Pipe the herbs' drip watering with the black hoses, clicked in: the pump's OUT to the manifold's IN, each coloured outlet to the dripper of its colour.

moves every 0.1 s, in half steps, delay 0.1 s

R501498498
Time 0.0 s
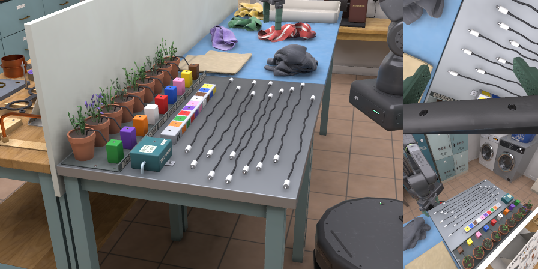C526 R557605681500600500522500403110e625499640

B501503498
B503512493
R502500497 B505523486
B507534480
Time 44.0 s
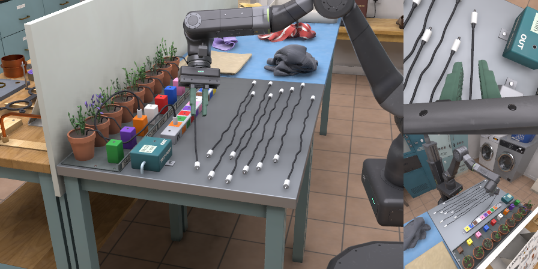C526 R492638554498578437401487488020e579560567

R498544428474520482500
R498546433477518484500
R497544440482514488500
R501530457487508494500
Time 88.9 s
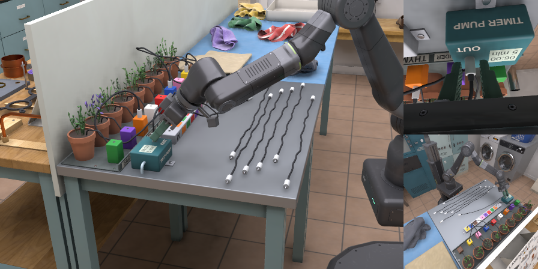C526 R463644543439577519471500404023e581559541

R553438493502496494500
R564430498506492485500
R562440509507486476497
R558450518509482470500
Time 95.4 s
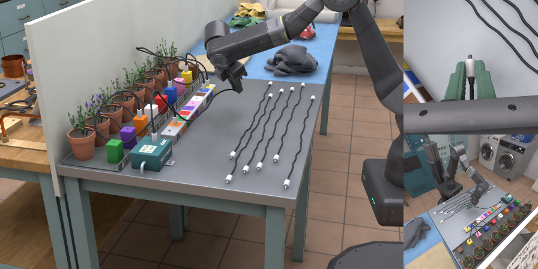C526 R522642622525588539554521419012e587555569

R464486439491516530500
R464486439491516530500
R464488439488518531500
R463490438488518531500
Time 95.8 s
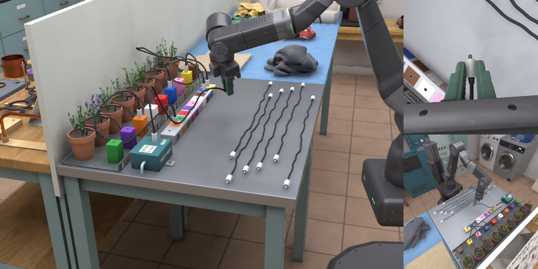C526 R514639609508595531538525411012e591551565

R462492435490518532500
R460494434491518530500
R460494434491516530500
R460496434490516532500
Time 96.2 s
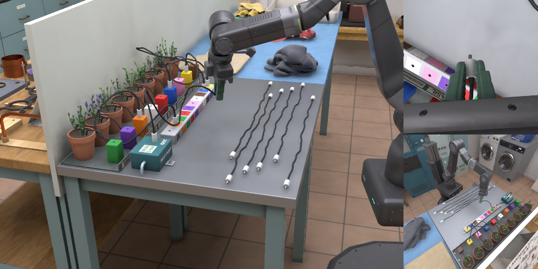C526 R505638594490597524519526405012e595549561

R460496434488518531500
R459494433488518531500
R459494433491516530500
R459494436491516530500
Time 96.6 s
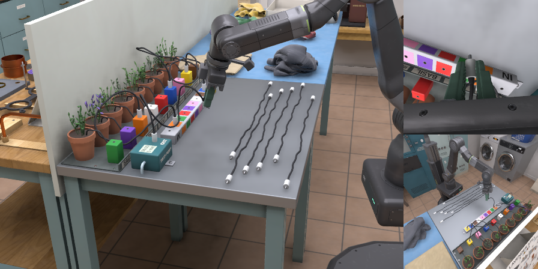C526 R495637580471594520501521402012e597548556

R458496437490518532500
R458498445490518532500
R452504460490516532500
R446514480490516532500
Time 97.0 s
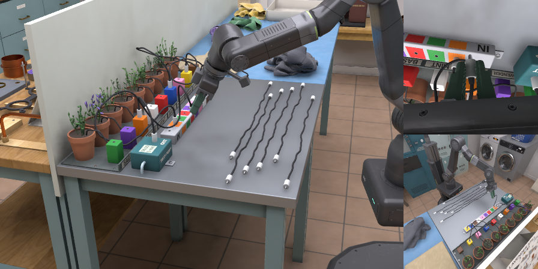C526 R485637568452586518484512402012e597548553

R440522500491516530500
R440526513491516528500
R453528516494512520500
R469528513497506512500
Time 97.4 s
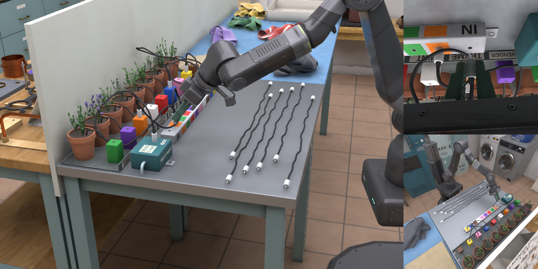C526 R473643569439577519471501404012e588553553

R485516507
R496504502
hold
hold
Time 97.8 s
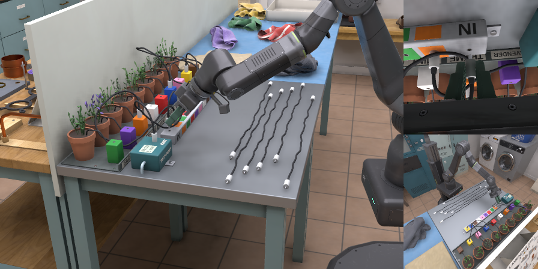C526 R471645570437575519471500404012e586554553

hold
hold
R502498501
R503498502
hold
R502498501
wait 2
R501504498
R501510498
